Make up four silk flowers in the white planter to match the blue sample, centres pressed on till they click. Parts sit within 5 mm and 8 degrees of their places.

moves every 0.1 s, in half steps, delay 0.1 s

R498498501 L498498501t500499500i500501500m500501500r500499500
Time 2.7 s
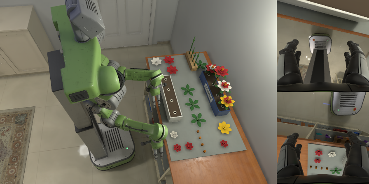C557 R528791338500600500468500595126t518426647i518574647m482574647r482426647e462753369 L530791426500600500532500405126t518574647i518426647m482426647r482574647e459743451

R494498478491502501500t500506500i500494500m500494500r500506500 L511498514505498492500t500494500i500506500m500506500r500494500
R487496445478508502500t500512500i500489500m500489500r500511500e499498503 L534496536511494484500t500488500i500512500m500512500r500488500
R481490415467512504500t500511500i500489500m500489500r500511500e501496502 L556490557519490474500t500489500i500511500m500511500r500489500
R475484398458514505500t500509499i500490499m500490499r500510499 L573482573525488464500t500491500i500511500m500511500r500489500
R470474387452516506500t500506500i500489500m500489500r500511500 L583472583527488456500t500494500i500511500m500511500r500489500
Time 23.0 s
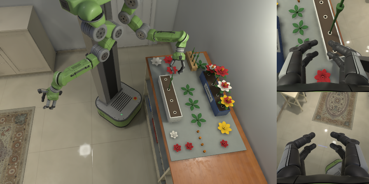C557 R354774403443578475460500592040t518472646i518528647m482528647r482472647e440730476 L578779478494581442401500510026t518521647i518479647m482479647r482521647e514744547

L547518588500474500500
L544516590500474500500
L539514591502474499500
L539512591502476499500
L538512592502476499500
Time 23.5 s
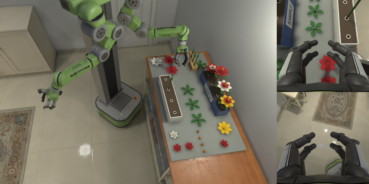C557 R354774403443578475460500592040t518472646i518528647m482528647r482472647e440730476 L592784501507581442401500487026t518521647i518479647m482479647r482521647e512745552

L539510594502474499500
L539506594502474499500
L538506592502472499500
L533512592501472502500
L527520594500470500500
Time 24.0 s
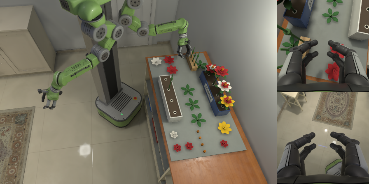C557 R354774403443578475460500592040t518472646i518528647m482528647r482472647e440730476 L602787526520581446406500465026t518521647i518479647m482479647r482521647e513745556

L522528590502466499500
Re501500502 L520538582502464499500e491520508
L526542573502462499500
L536538551502468499500
L545530519502476499500
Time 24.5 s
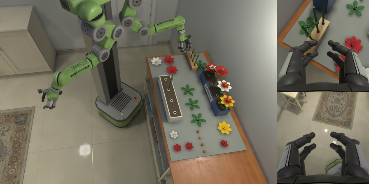C557 R354774403443578475460500592040t518472646i518528647m482528647r482472647e440730476 L610795549535581454422499438026t518521647i518479647m482479647r482521647e513749559

L547518492502484499500
L540508478
L526500477
hold
hold
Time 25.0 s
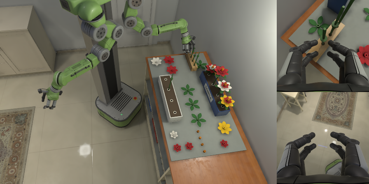C557 R354774403443578475460500592040t518472646i518528647m482528647r482472647e440730476 L621800549541582459430499429026t518521647i518479647m482479647r482521647e520749559

hold
hold
hold
L499500498
hold
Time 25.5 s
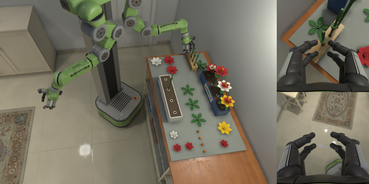C557 R354774403443578475460500592040t518472646i518528647m482528647r482472647e440730476 L621800549541582459430500429026t518521647i518479647m482479647r482521647e519749559

hold
hold
L502498499t500495500i500506500m500505500r500495500
L505498497
Lt500495500i500506500m500505500r500495500
L502500499t500495500i500506500m500505500r500495500
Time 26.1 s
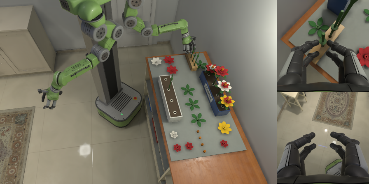C557 R354774403443578475460500592040t518472646i518528647m482528647r482472647e440730476 L621800548541582459430500429017t518517647i518483647m482483647r482517647e520749559

Lt500495500i500506500m500505500r500495500
L499498498t500495500i500506500m500505500r500495500
Lt500494500i500506500m500505500r500495500
L500498500t500500499i500501499m500505500r500495500
Lm500505500r500495500
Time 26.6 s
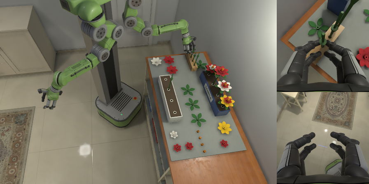C557 R354774403443578475460500592040t518472646i518528647m482528647r482472647e440730476 L622800547541582459430500429007t518511648i518488648m482490647r482510647e520749559

Lt500498499i500504498
Lt500492498i500509497m500504497r500496497
L498496501t500489497i500514495m500509495r500491495
L498482501t500488495i500517493m500512493r500488493
L498464501m500511495r500489495
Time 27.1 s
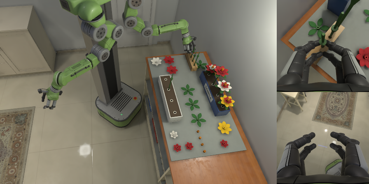C557 R354774403443578475460500592040t518472646i518528647m482528647r482472647e440730476 L622799548541582459430500429005t518510647i518489647m482494645r482506645e520749559

L497442499
L497424499
L499408498500498500500
L499400498500494500500
L498396497499494503500
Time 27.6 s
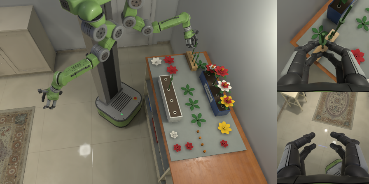C557 R354774403443578475460500592040t518472646i518528647m482528647r482472647e440730476 L622783547542581460430500428005t518510647i518489647m482494645r482506645e521745559

L497394495499494503500
L494396490500492500500
L489402478500490500500
L482422452500492500500e497478488
L474448427498494501500e489492478
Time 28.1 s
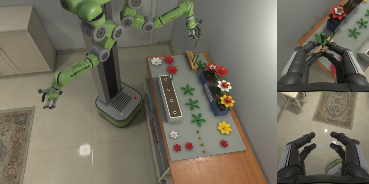C557 R354774403443578475460500592040t518472646i518528647m482528647r482472647e440730476 L620754544545582464437500422005t518510647i518489647m482494645r482506645e523736558

L469476411498494501500e476502477
L468494405500494500500e472506477
L468502402500494500500e475508478
L468500402498496501500e480506479
L468498402498496501500e485502479
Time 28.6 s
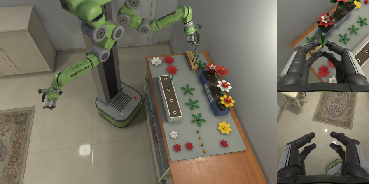C557 R354774403443578475460500592040t518472646i518528647m482528647r482472647e440730476 L612750519547582467442500419005t518510647i518489647m482494645r482506645e517736552

L468496402500494500500e489500478
L464498403500494500500e491500477
L456502410498492501500e486502481
Re500498500 L440516429498492501500e470512493
L425530450499492498500
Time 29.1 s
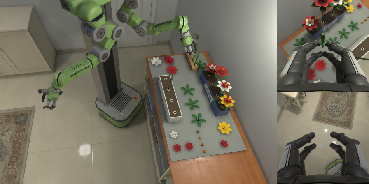C557 R354774403443578475460500592040t518472646i518528647m482528647r482472647e440730476 L602750494549582470447500415005t518510647i518489647m482494645r482506645e514736546

L416544470500492500500
L411550482498492501500
L412554483498492501500
L415554480500492500500
L417556476500492500500
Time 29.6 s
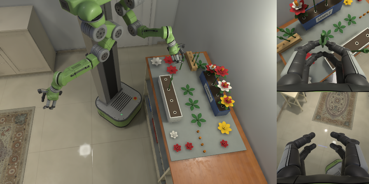C557 R353774403443578475460500592040t518472646i518528647m482528647r482472647e440730476 L580762486551582474454500411005t518510647i518489647m482494645r482506645e500741553

L419554475498492501500
L422550475498490501500
L430546477501490502500
L448538485501494502500
L469530491
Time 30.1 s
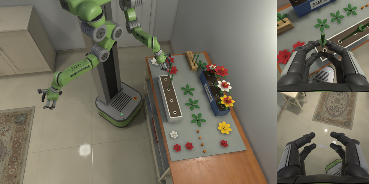C557 R353774403443578475460500592040t518472646i518528647m482528647r482472647e440730476 L559776480554582478462500408005t518510647i518489647m482494645r482506645e494743561

L487520498
hold
L501500502
hold
hold
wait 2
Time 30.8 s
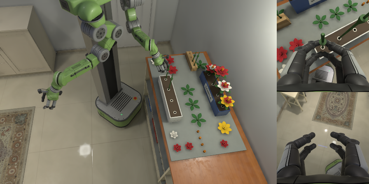C557 R353774403443578475460500592040t518472646i518528647m482528647r482472647e440730476 L557779479553582478462500407005t518510647i518489647m482494645r482506645e494744562

L501500502
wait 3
L501506502
L499514503
L499518503
L498518501
L500520500
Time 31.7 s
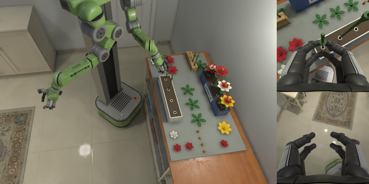C557 R353774403443578475460500592040t518472646i518528647m482528647r482472647e440730476 L557781479553582478462500407005t518510647i518489647m482494645r482506645e494744563

L500526500
L499534503
L498540501
L498540501
L498536501
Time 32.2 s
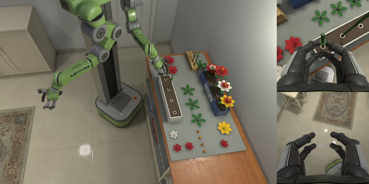C557 R353774403443578475460500592040t518472646i518528647m482528647r482472647e440730476 L557788479553582478462500407005t518510647i518489647m482494645r482506645e494746563

L498530501
L498522501
L499512503
hold
hold
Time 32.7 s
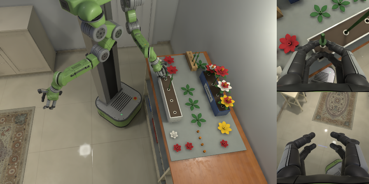C557 R353774403443578475460500592040t518472646i518528647m482528647r482472647e440730476 L556797479553582478462500407005t518510647i518489647m482494645r482506645e494748564

Lt500492497i500512496m500508497r500492497
L500500500t500497499i500504499m500503499r500497499
Lt500501500i500499500m500499500r500501500
Lt500501500m500499500r500501500
Lt500502499i500499499m500498499r500502499
Lt500502499i500498499m500498499r500502499
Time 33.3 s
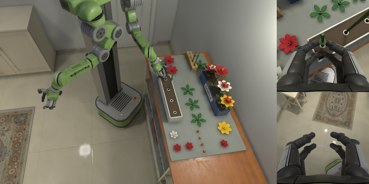C557 R353774403443578475460500592040t518472646i518528647m482528647r482472647e440730476 L557797479553582478462500407009t518512647i518487648m482492646r482507646e494748564

Lt500506499i500495499m500494500r500507500
Lt500510500i500490500m500487501r500513501
Lt500512500i500488500m500484501r500516501
Lm500488501r500512501
Li500496500
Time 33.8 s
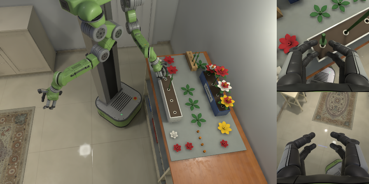C557 R353774403443578475460500592040t518472646i518528647m482528647r482472647e440730476 L556797479553582478462500407031t518524646i518477647m482479646r482521646e494748564

hold
L498500504m500498500
L485500509m500499500r500501500
L477496512
L504488500
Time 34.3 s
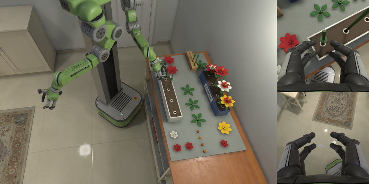C557 R353774403443578475460500592040t518472646i518528647m482528647r482472647e440730476 L554797480553582478462500407036t518526646i518474647m482474646r482526646e494747565

L543478483499500503500
L572474472
L586474468501500502500
L593478471501502502500
L594484478502502503500
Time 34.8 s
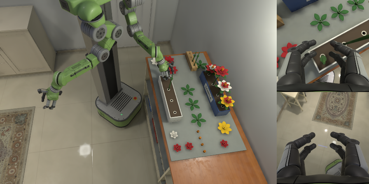C557 R353774403443578475460500592040t518472646i518528647m482528647r482472647e440730476 L569791474552583478462500408036t518526646i518474647m482474646r482526646e497747556

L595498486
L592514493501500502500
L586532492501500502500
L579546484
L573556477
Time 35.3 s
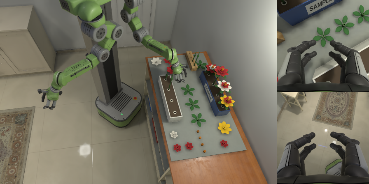C557 R354774403443578475460500592040t518472646i518528647m482528647r482472647e440730476 L594795470549585480461500408036t518526646i518474647m482474646r482526646e510747541

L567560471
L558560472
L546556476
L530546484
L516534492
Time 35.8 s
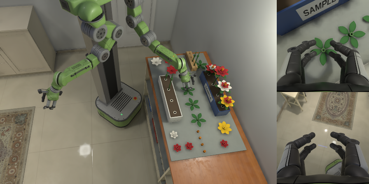C557 R354774403443578475460500592040t518472646i518528647m482528647r482472647e440730476 L610810463549585480461500408036t518526646i518474647m482474646r482526646e523746529

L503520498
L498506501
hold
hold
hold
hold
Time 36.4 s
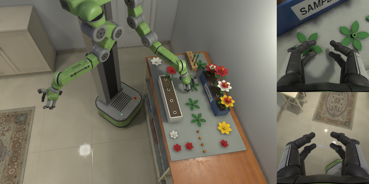C557 R353774403443578475460500592040t518472646i518528647m482528647r482472647e440730476 L611814462549584479461500408036t518526646i518474647m482474646r482526646e526746527

L514496515
L530492531
L542488542
L545492547
L538502540
